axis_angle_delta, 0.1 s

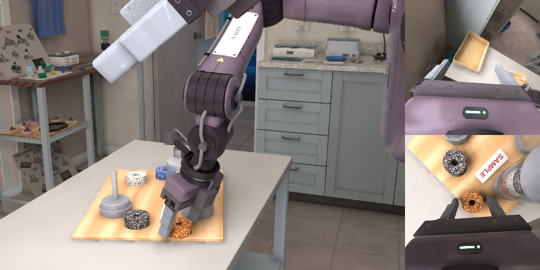R 485 -48 27, 35 -17 -92, -42 -91 0, 68. L 363 406 427, 78 5 -63, 26 -93 25, 110. Base. Camera 183 788 463, 28 -92 -28, -96 -29 0

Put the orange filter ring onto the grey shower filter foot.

right position: 0.0 0.1 -0.1; rotation: 0.17 -0.98 0.03 0.3; gripper: 6.2
left position: 0.0 0.0 0.0; rotation: 1.00 0.03 -0.01 0.1
base: 0.0 0.0 0.0
